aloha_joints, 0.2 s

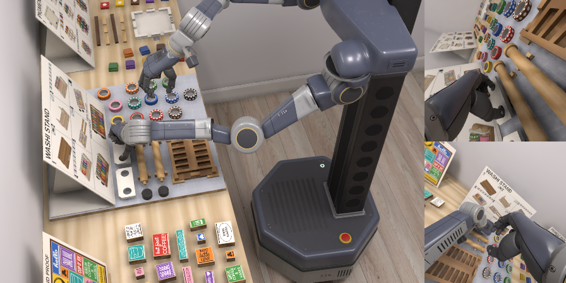R joints -9 99 -72 58 55 -92 58, 580 108 296, 0 0 -100, 100 6 0, 32, tips 15 23 124, 23 71 125, 6 71 125, -10 40 66, -22 39 60. L joints 6 68 -39 24 72 -62 -96, 722 88 33, 39 3 -92, -7 100 0, 30, tips 15 -15 125, 16 -76 126, 6 -44 75, -10 -40 66, -21 -39 60. Torso joints 541. Base. Camera 567 1299 1476, -7 -64 -77, -99 13 -2
[0.108, 1.181, -0.680, 0.416, 1.250, -1.075, -1.671, 0.31, 0.015, -0.015, 0.125, 0.016, -0.076, 0.126, 0.006, -0.044, 0.075, -0.010, -0.040, 0.066, -0.021, -0.039, 0.060, -0.152, 1.726, -1.257, 1.017, 0.967, -1.598, 1.015, 0.34, 0.015, 0.023, 0.124, 0.023, 0.071, 0.125, 0.006, 0.071, 0.125, -0.010, 0.040, 0.066, -0.022, 0.039, 0.060, 0.541, 0.000, 0.000, 0.000]

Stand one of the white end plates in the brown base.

[0.108, 1.182, -0.680, 0.416, 1.250, -1.075, -1.670, 0.25, 0.015, -0.019, 0.125, 0.016, -0.071, 0.125, 0.006, -0.044, 0.075, -0.010, -0.040, 0.066, -0.021, -0.039, 0.060, -0.152, 1.726, -1.257, 1.017, 0.967, -1.598, 1.015, 0.34, 0.015, 0.023, 0.124, 0.023, 0.071, 0.125, 0.006, 0.071, 0.125, -0.010, 0.040, 0.066, -0.021, 0.039, 0.060, 0.541, 0.000, 0.000, 0.000]
